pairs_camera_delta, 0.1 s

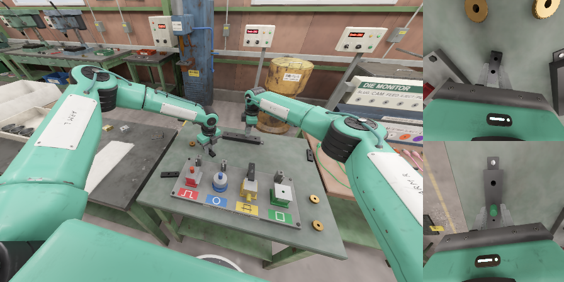R 195 -48 773, 0 73 68, -8 68 -73, 32. L -11 48 738, 0 73 68, 78 -43 46, 22. Base. Camera 558, 0 -73 -69

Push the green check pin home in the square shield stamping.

R: position x=+0 y=+2 z=+1 | L: position x=+0 y=+2 z=+1 rotation rx=-0.1 ry=+0.0 rz=+0.0 grip=-22 | base forward=+0 left=+0 turn_left=+0.0
